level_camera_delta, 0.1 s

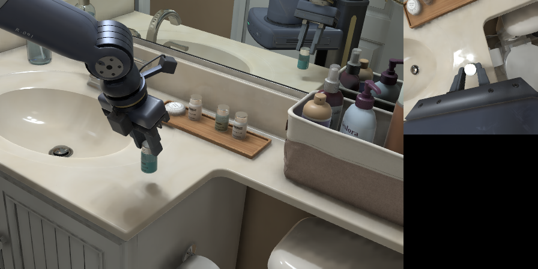R -62 490 804, 25 91 33, 80 0 -59, 28. Camera 578, 4 50 87, 100 -7 0

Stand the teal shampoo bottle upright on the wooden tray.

R517488538500499500473
